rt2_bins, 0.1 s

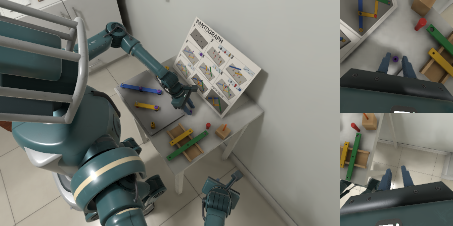R 346 -367 115, 46 21 -86, 42 -91 1, 27. L 483 -5 28, 26 -43 -86, -86 -51 -1, 32. Base. Camera 119 -406 928, 26 43 -87, 82 -57 -4

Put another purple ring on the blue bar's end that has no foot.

0 128 128 128 128 128 128 191 128 127 126 128 128 128 181 128 128 128
